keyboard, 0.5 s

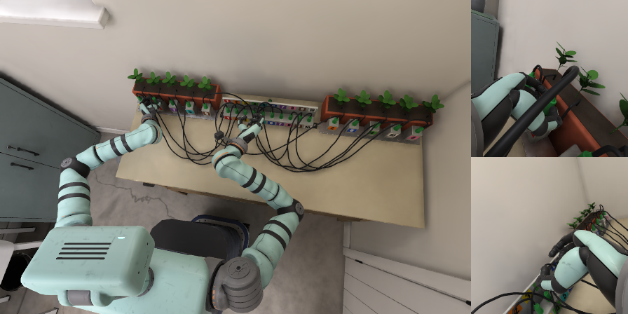R -28 739 364, -11 34 93, 99 -8 15, 11, tips 14 23 90, 14 56 91, 5 36 62. L -433 862 521, 38 39 84, 92 -6 -39, 3, tips 15 -27 90, 17 -50 92, 5 -36 56. Base. Camera 940, -10 96 28, 99 10 0

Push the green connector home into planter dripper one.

L> z9 thumb 0 2 1 index -2 -5 0 middle 0 0 4
